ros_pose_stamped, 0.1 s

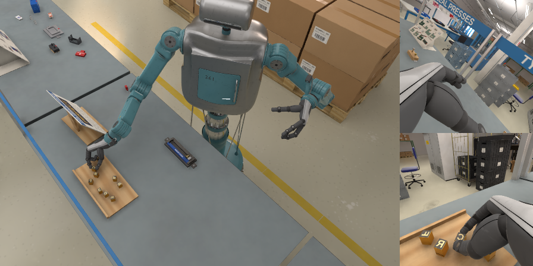R 594 -472 34, 67 2 -74, 3 -100 0, 6, tips 16 30 124, 16 59 125, 6 44 72. L 417 281 384, 39 -89 -25, -90 -42 8, 96, tips 15 12 123, 21 -106 124, 4 -106 125. Base. Camera 1203 133 1251, -60 -12 -79, -23 97 3
right_pose: {position: {x: 0.5942, y: -0.4722, z: 0.0342}, orientation: {x: -0.932, y: -0.015, z: -0.361, w: 0.005}}
right_gripper: {position: 0.0064}
right_thumb: {thumb_x: 0.0155, thumb_y: 0.0301, thumb_z: 0.1244}
right_index: {index_x: 0.0157, index_y: 0.0590, index_z: 0.1253}
right_middle: {middle_x: 0.0062, middle_y: 0.0439, middle_z: 0.0725}
left_pose: {position: {x: 0.4167, y: 0.2806, z: 0.3838}, orientation: {x: 0.678, y: -0.405, z: 0.500, w: 0.356}}
left_gripper: {position: 0.0960}
left_thumb: {thumb_x: 0.0151, thumb_y: 0.0119, thumb_z: 0.1231}
left_index: {index_x: 0.0212, index_y: -0.1056, index_z: 0.1243}
left_middle: {middle_x: 0.0041, middle_y: -0.1061, middle_z: 0.1253}
base: {forward: 0.0000, left: 0.0000, turn_left: 0.000}

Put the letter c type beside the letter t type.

right_pose: {position: {x: 0.5940, y: -0.4718, z: 0.0482}, orientation: {x: -0.932, y: -0.015, z: -0.362, w: 0.004}}
right_gripper: {position: 0.0000}
right_thumb: {thumb_x: 0.0158, thumb_y: 0.0374, thumb_z: 0.1227}
right_index: {index_x: 0.0166, index_y: 0.0529, index_z: 0.1235}
right_middle: {middle_x: 0.0061, middle_y: 0.0439, middle_z: 0.0696}
left_pose: {position: {x: 0.4167, y: 0.2807, z: 0.3838}, orientation: {x: 0.678, y: -0.405, z: 0.500, w: 0.356}}
base: {forward: -0.0001, left: 0.0002, turn_left: 0.000}
